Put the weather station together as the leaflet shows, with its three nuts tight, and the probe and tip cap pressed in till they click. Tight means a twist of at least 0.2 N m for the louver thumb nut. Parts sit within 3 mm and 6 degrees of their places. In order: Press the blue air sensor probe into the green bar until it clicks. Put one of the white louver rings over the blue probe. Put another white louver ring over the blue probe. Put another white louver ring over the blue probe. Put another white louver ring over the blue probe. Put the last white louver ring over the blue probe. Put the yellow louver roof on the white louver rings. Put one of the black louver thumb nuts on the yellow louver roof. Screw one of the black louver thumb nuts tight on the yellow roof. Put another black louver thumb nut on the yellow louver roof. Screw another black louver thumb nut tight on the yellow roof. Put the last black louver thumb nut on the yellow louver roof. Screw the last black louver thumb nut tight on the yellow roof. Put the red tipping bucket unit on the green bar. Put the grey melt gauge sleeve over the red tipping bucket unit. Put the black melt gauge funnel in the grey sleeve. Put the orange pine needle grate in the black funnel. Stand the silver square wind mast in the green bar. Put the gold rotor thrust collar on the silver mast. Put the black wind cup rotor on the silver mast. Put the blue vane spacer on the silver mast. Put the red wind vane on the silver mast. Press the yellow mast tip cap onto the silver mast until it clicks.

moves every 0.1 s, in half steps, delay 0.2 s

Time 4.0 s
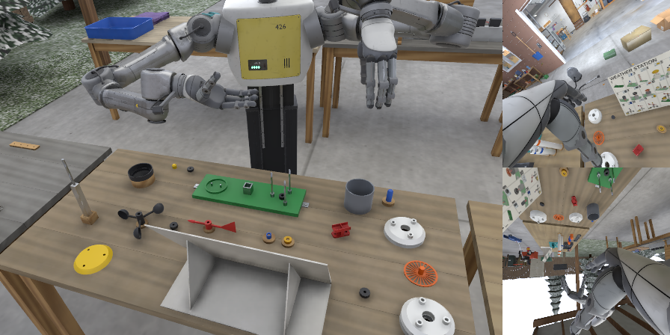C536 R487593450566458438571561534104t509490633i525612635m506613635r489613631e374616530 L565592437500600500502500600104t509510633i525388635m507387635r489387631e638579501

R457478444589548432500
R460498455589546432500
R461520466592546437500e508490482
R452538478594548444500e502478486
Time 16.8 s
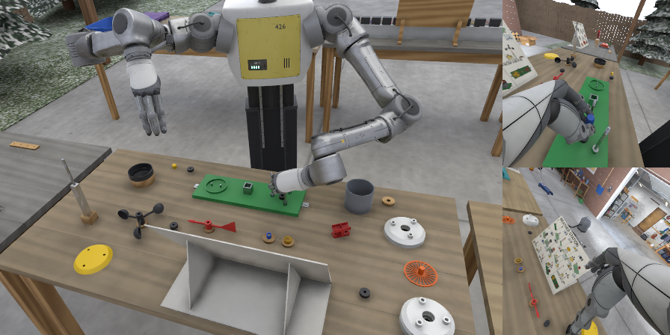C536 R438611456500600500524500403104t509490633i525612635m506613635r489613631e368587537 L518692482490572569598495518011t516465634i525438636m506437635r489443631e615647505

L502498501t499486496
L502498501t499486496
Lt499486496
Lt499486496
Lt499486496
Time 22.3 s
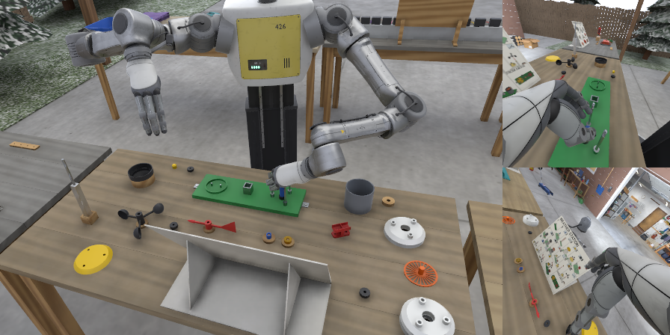C536 R438611456500600500524500403104t509490633i525612635m506613635r489613631e368587537 L518686482491577563598495519026t515471634i525428635m507428635r489428631e618645505

L502452501
L501438503
L501428503
L501430503
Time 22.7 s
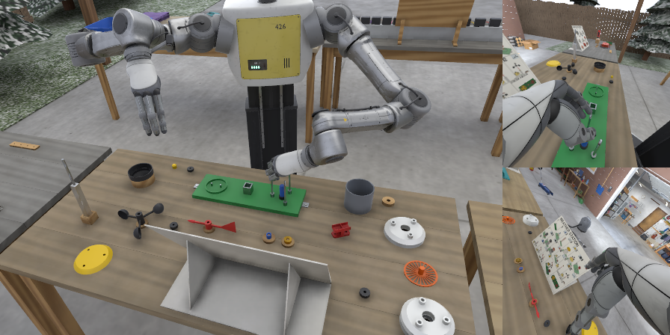C536 R438611455500600500524500403104t509490633i525612635m506613635r489613631e368587537 L518675482491577563598495519026t515471634i525428635m507428635r489428631e620641503

L501442503
L502458501
L502476501
hold
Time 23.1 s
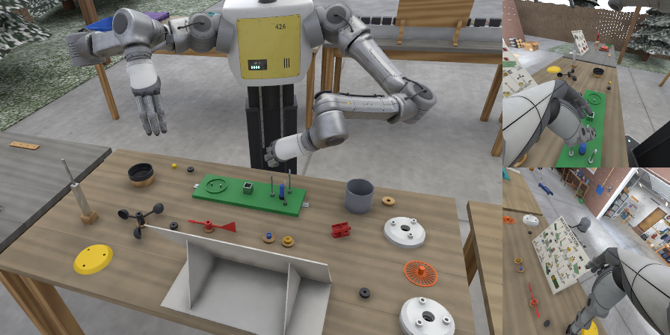C536 R438611456500600500524500403104t509490633i525612635m506613635r489613631e368587537 L518662482491577563598495519026t515471634i525428635m507428635r489428631e621634500

hold
hold
B501502496
L503498503 B506508483
B512515465
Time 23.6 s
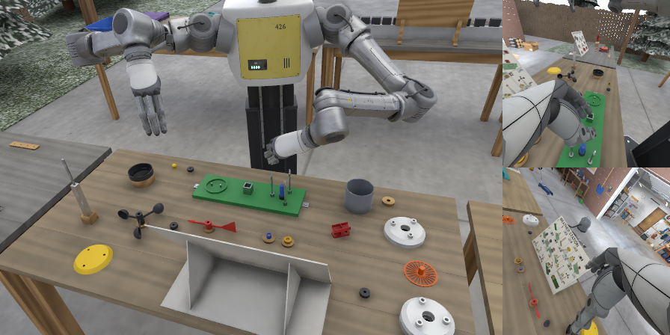C536 R438611456500600500524500403104t509490633i525612635m506613635r489613631e368587537 L518660482491577564598495519026t515471634i525428635m507428635r489428631e621633499

L504500499 B518522449
B521527440
B523529435
B523528436
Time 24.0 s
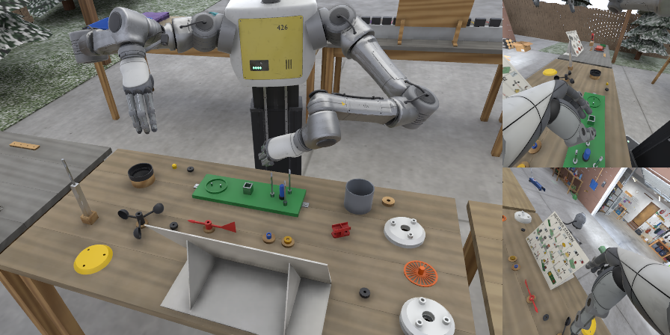C536 R431610459500600500515500401104t509490633i525612635m506613635r489613631e369587546 L513660478497577564599495510026t515471634i525428635m507428635r489428631e618633486

B520525443
B515519457
B509511475
L501498504500500500500
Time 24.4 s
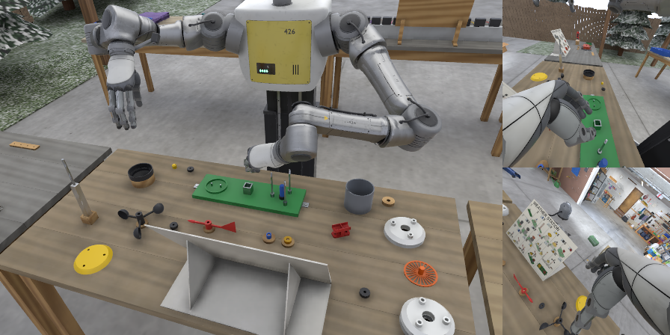C536 R419611466500600500497500400104t509490633i525612635m506613635r489613631e373587564 L503661469509577564600495492026t515471634i525428635m507428635r489428631e607633459

hold
hold
hold
hold
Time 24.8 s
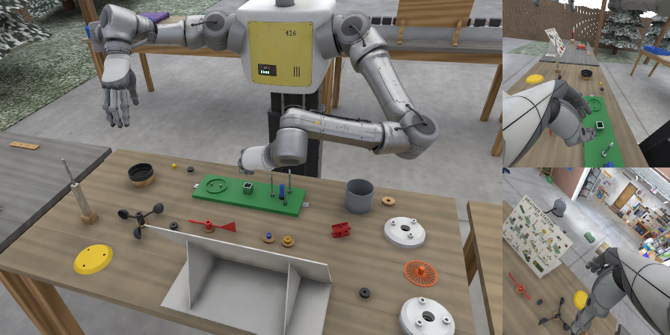C536 R416611468500600500492500400104t509490633i525612635m506613635r489613631e375587568 L500660468512577563599495487026t515471634i525428635m507428635r489428631e604633453

hold
Lt500503501i500495502m500503498r500501500
Lt498514502i498482503m499516486r500511494
Lt496527501i495470501m499525466r500528474
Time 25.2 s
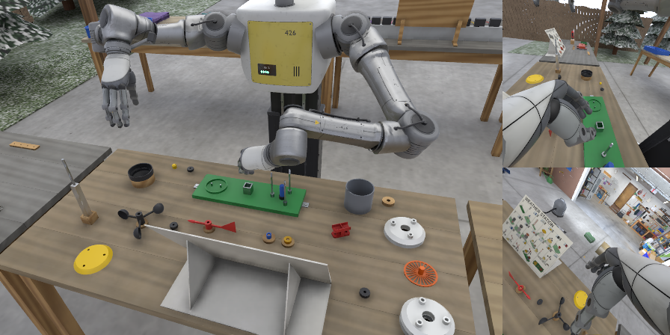C536 R416611468500600500493500400104t509490633i525612635m506613635r489613631e375587568 L500661468512576563599495487026t515471634i525428635m507428635r489428631e603633453

Lt495530499i494470498m500520454r500527456
Lt496526497i494478496m501507464r501514453
Li496490497r501501470
Lm501499493r500498487
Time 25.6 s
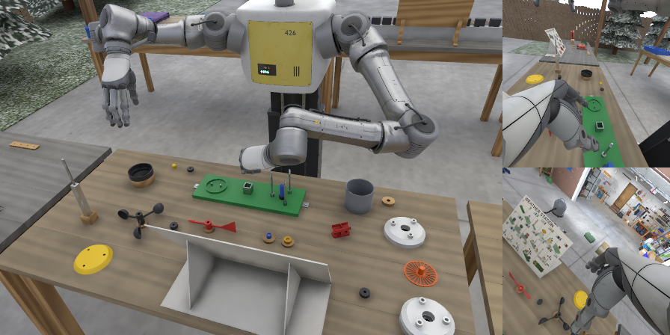C536 R416611468500600500493500400104t509490633i525612635m506613635r489613631e375587568 L500660468512577563599495487054t511496636i520398637m506453600r489455603e604633453

Lm500500497r500500495
hold
Lr500500499
hold
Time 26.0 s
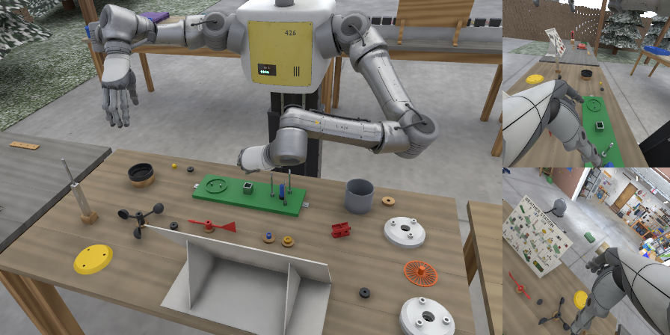C536 R416611468500600500493500400104t509490633i525612635m506613635r489613631e375587568 L500661468512577563599495487074t509510633i516388634m507453580r489457572e604633453

hold
L518502497497504501500t501495501i500507501
L533508494497508501500t501493501
L555516486495512503500t501494501i500505501
L574522480492516504500t500496501i500504501r500500499
L590526475492520504500t500492501i500510501m500500497r500500497
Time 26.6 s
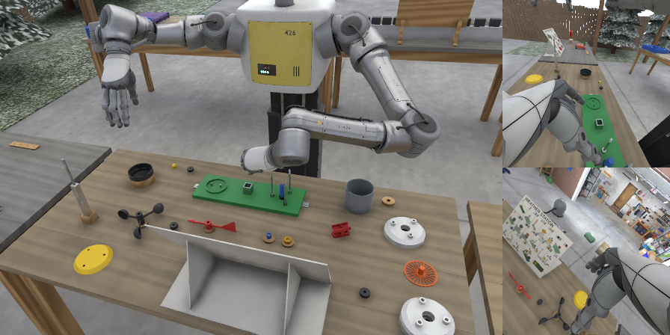C536 R416611468500600500493500400104t509490633i525612635m506613635r489613631e375587568 L503661467513577562599496485066t509506634i516394635m506453580r489456572e606633453

L597528473491522503500t500499500i500500499m501500500r500501500
L599530473491522503500t500498500i500502500r500500501
L599530473490524505500t500504499i500494500m500500502
L600530471492524506500i500497500
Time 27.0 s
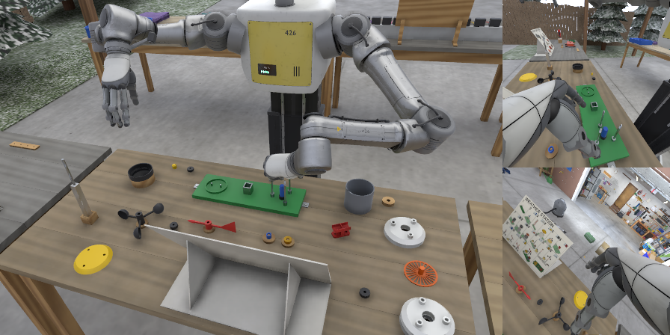C536 R416611468500600500493500400104t509490633i525612635m506613635r489613631e375587568 L521667462518581555596497472056t510499635i516401636m507453578r489457570e616632457

L602532472492524504500
L602530472491524503500
L599530473491526503500
L600530471492526504500
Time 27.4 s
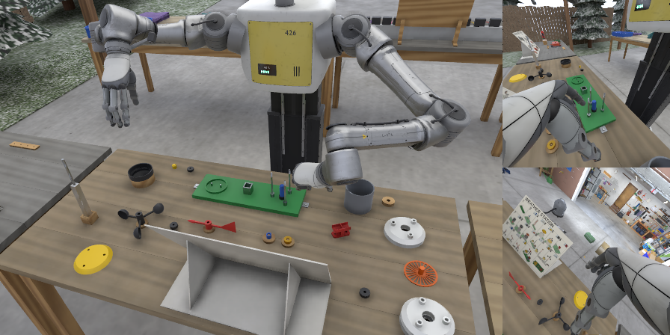C536 R416611468500600500493500400104t509490633i525612635m506613635r489613631e375587568 L542674455523586546590499457062t510503634i516396636m507453580r489456571e627630461

L599530473492524504500
L601530474492524506500
L602532472492524506500e530484516
L602532472492524506500
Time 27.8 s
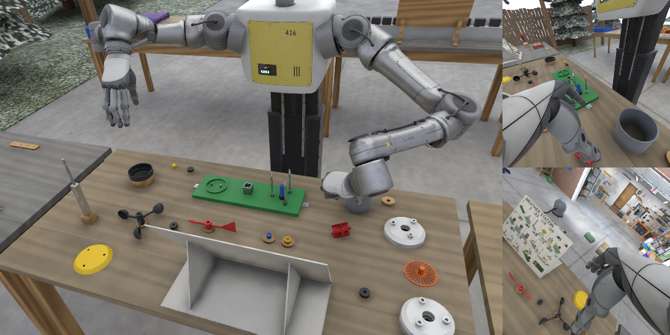C536 R416611468500600500493500400104t509490633i525612635m506613635r489613631e375587568 L562681449527589537582500442062t510503634i516396636m507453580r489456571e636628466

L600530471491524503500
L597528475492524504500
L590528476492524504500
L576524478492520504500
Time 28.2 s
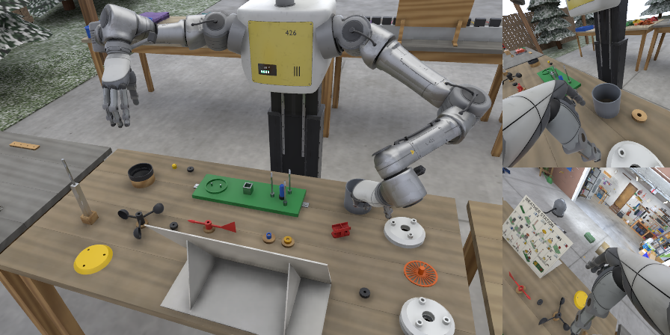C536 R416610468500600500493500400104t509490633i525612635m506613635r489613631e375587568 L584688443528592527571500429062t510503634i516396636m507453580r489456571e643625470

L562518484495516503500
L544512489497510501500
L527508494497506501500
L513502498498504499500
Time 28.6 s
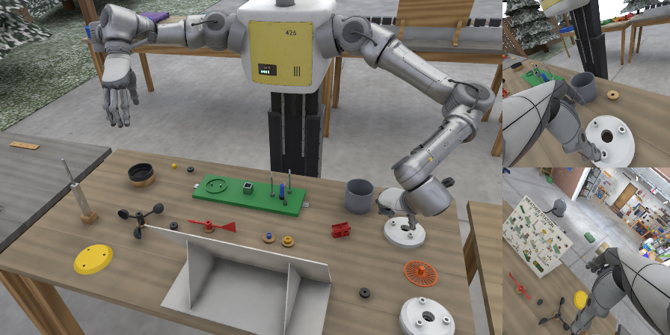C536 R416610468500600500493500400104t509490633i525612635m506613635r489613631e375587568 L600693438527594519560499420062t510503634i516396636m507453580r489456571e647624473

hold
L499498502
hold
hold
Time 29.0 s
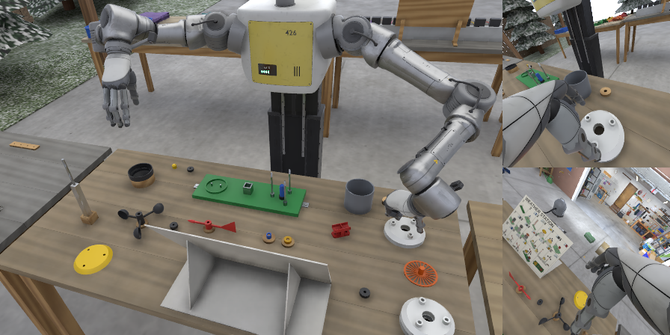C536 R416610468500600500493500400104t509490633i525612635m506613635r489613631e375587568 L604694436527594518557499418062t510503634i516396636m507453580r489456571e647624474

hold
L499498502
L497498503
hold
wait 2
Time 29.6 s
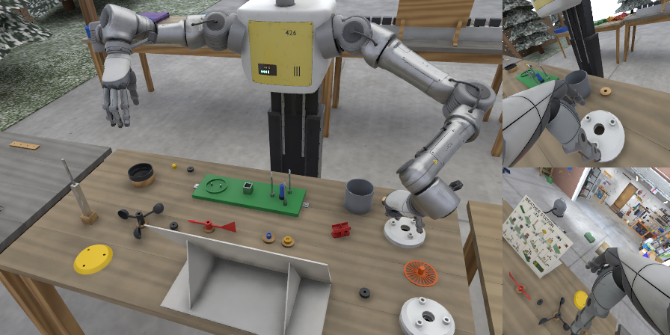C536 R416610468500600500493500400104t509490633i525612635m506613635r489613631e375587568 L603694436528594518557498418062t510503634i516396636m507453580r489456571e647624473

L503514499
L503530497497500501500
L501540498
L499538502
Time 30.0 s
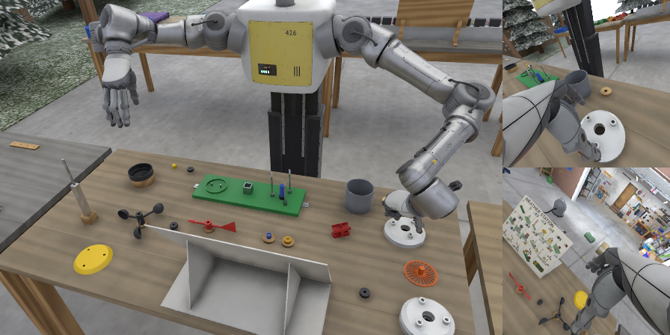C536 R416610468500600500493500400104t509490633i525612635m506613635r489613631e375587568 L603695436528594518557498418062t510503634i516396636m507453580r489456571e647625473

L499528502
L501516503
L499506502
L499502502
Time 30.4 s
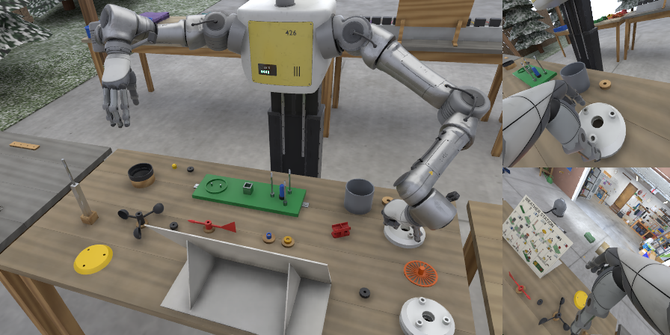C536 R416611468500600500493500400104t509490633i525612635m506613635r489613631e375587568 L603703436527595517557498418062t510503634i516396636m507453580r489456571e644629474

hold
Lt500499500i500501500
Lt501496500i500504500
Li500504500
Lt501496500i500504500
Lt501496500i500504500
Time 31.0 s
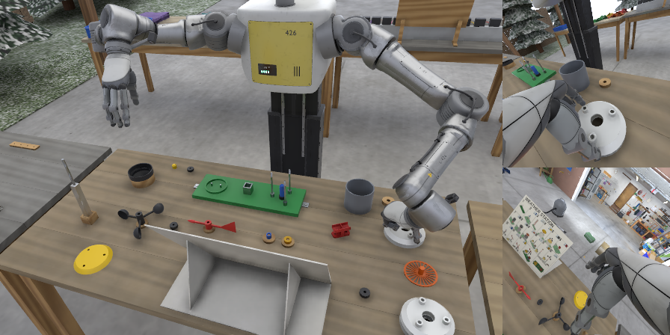C536 R416610468500600500493500400104t509490633i525612635m506613635r489613631e375587568 L603704436527595517557498418060t510501634i516398636m507453580r489456571e644629474

Lt501496500i500504500
Lt501496500i500499500
Lt501495500i500499500
hold
Lt501495500
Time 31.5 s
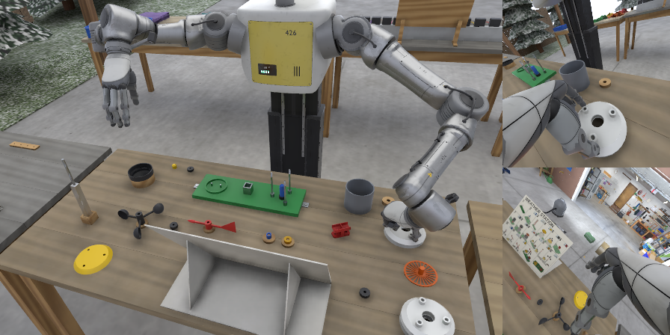C536 R416610468500600500493500400104t509490633i525612635m506613635r489613631e375587568 L603704436527595517557498418052t511495634i516401636m507453580r489456571e644629474

Lt501495500
Lt500499500i500501500
Lt500496500i500506500m500500499r500500499
Lt500493500i500509501m500500496r500500497
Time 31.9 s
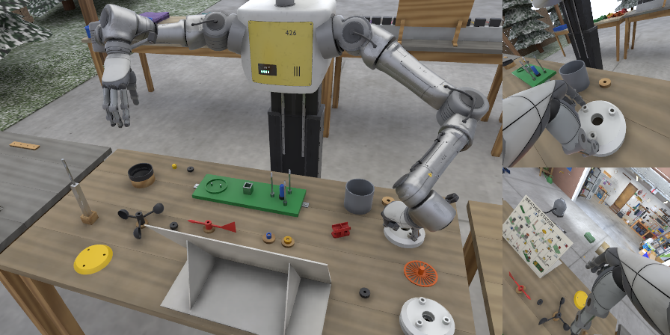C536 R416610468500600500493500400104t509490633i525612635m506613635r489613631e375587568 L603704436527595517557498418049t512492634i516400635m507453580r489456571e644629474

Lt500492500r500500497
Lt500491500i500509501m500500496r500500497
Lt500491500m500500497r500500497
Lt500492500m500500497r500500497
Lt500492500m500500497r500500497
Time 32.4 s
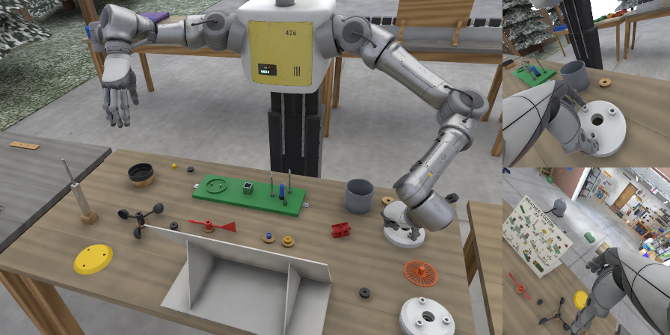C536 R416610468500600500493500400104t509490633i525612635m506613635r489613631e375587568 L603704436527595517557498418047t512491634i516402636m507453576r489456568e644629474

L501498503
L501488503t500492500m500500497r500499497
L501478503t500492500m500500497
L499470502t500492500m500499497r500499498
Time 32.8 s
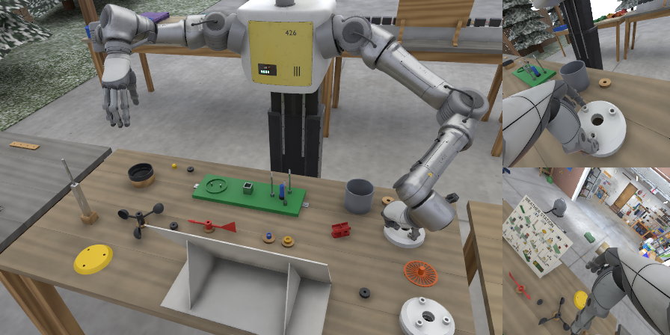C536 R416611468500600500493500400104t509490633i525612635m506613635r489613631e375587568 L603704436527595517557498418047t512491634i516403636m507453572r489456564e644629474

L499462502t500491500r500499499
L497444503501498498500t500491500r500498499e509462490
L492424506503498497500t500492500e510440482
L482406511503496497500t500492500e511436485
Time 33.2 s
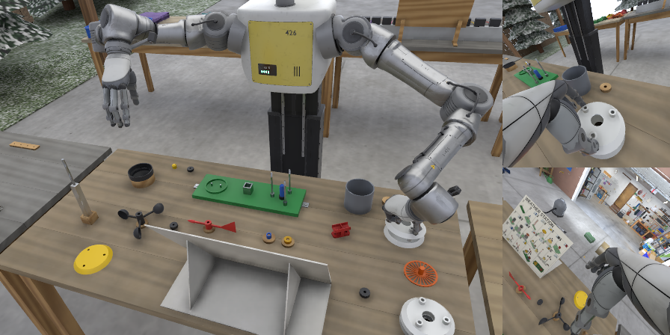C536 R416610468500600500493500400104t509490633i525612635m506613635r489613631e375587568 L603697436527595517557498418047t512491634i516403636m507452569r489455562e646626474

L469400517503496497500t500492499e506448487
L452408526503496499500t500492499
L435424533504496499500t500492500
L417446541505494497500t500492500
